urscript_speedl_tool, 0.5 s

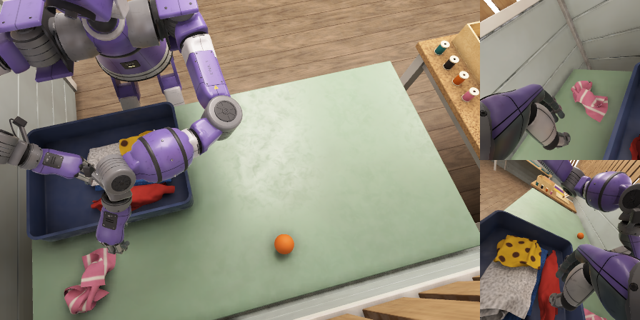R -445 862 304, 0 100 0, 100 0 -10, 31, tips 15 24 124, 21 70 125, 4 70 125, -13 70 121. L -311 856 134, 0 100 1, 28 -1 96, 28, tips 15 -25 124, 21 -68 125, 4 -69 125, -13 -69 122. Base. Camera 1040, 1 93 37, 100 -1 0

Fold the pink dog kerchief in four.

speedl(in_tool([0.000, 0.000, 0.000, 0.00, 0.00, 0.00]), a=5) # right
rq_move(173) # right
set_thumb([0.000, 0.000, 0.000]) # right
set_index([0.000, 0.000, 0.000]) # right
set_middle([0.000, 0.000, 0.000]) # right
set_ring([0.000, 0.000, 0.000]) # right
speedl(in_tool([0.084, -0.096, 0.087, 0.01, 0.01, -0.56]), a=5) # left
rq_move(180) # left
set_thumb([0.000, 0.000, 0.000]) # left
set_index([0.000, 0.000, 0.000]) # left
set_middle([0.000, 0.000, 0.000]) # left
set_ring([0.000, 0.000, 0.000]) # left
set_base([0.000, 0.000, 0.000])
